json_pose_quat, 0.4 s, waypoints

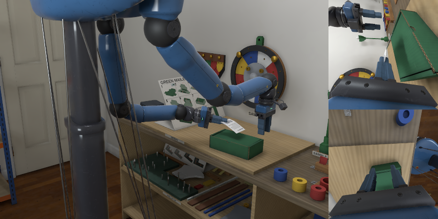R 657 -119 153, 0 0 -100, -96 -28 0, 42. L 592 77 152, 78 -61 -17, -6 20 -98, 0. Base. Camera -451 -1154 685, 48 83 -29, 87 -50 0
{"right": {"position": [0.657, -0.119, 0.153], "rotation": [0.002, 0.801, -0.599, 0.000], "gripper": 0.042}, "left": {"position": [0.592, 0.077, 0.152], "rotation": [0.316, -0.294, 0.706, -0.562], "gripper": 0.000}, "base": [0.000, 0.000, 0.000]}

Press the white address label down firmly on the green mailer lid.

{"right": {"position": [0.641, -0.067, 0.149]}, "left": {"position": [0.594, 0.072, 0.120]}}
